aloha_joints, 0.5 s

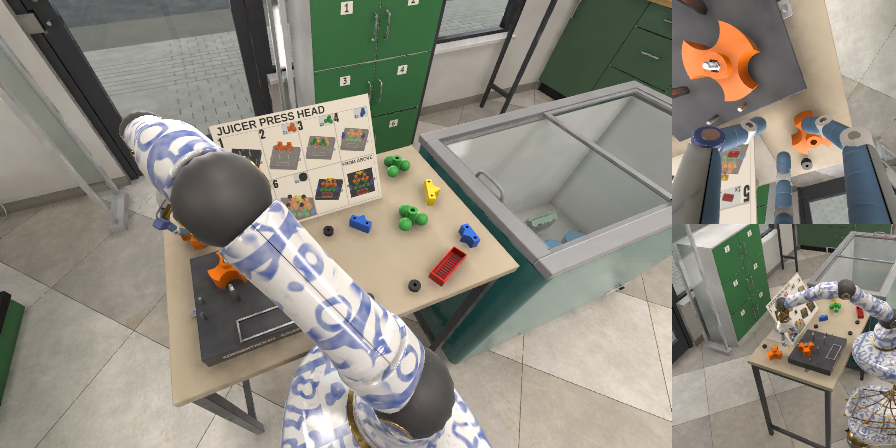R joints -42 42 -21 72 15 69 -18, 548 267 129, 0 -1 -100, 79 61 -1, 47, tips 0 -31 147, 27 16 146, -27 15 146. Torso joints 524. Base. Head -21 51. Camera 11 124 693, 59 -22 -78, -35 -94 0
[-0.725, 0.725, -0.375, 1.261, 0.255, 1.207, -0.312, 0.33, 0.000, -0.031, 0.147, 0.027, 0.016, 0.146, -0.027, 0.015, 0.146, 0.524, 0.000, 0.000, 0.000, -0.359, 0.890]

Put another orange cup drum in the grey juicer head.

[-0.605, 1.073, -0.335, 0.707, 0.285, 1.389, -0.268, 0.33, 0.000, -0.031, 0.147, 0.027, 0.016, 0.146, -0.028, 0.015, 0.146, 0.524, 0.000, 0.000, 0.000, -0.360, 0.890]
